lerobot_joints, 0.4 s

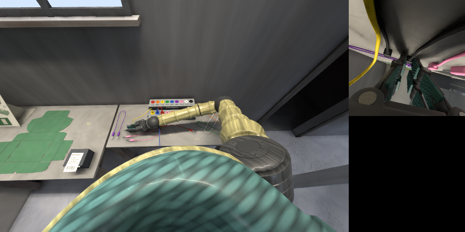R joints 48 43 93 107 23 15 33, 678 36 30, 45 76 -46, -86 51 0, 13. Torso joints 822. Base. Head -30 54. Camera 112 -38 840, 50 -29 -81, -51 -86 0
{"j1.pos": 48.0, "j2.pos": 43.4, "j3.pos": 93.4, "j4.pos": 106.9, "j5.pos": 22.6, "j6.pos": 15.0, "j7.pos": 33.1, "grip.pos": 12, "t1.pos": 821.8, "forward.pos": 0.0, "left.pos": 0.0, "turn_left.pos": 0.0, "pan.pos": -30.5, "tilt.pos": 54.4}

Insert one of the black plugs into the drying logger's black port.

{"j1.pos": 48.8, "j2.pos": 44.8, "j3.pos": 93.3, "j4.pos": 109.1, "j5.pos": 22.8, "j6.pos": 16.3, "j7.pos": 33.2, "grip.pos": 0, "t1.pos": 821.9, "forward.pos": 0.1, "left.pos": 0.0, "turn_left.pos": 0.0, "pan.pos": -30.3, "tilt.pos": 54.3}
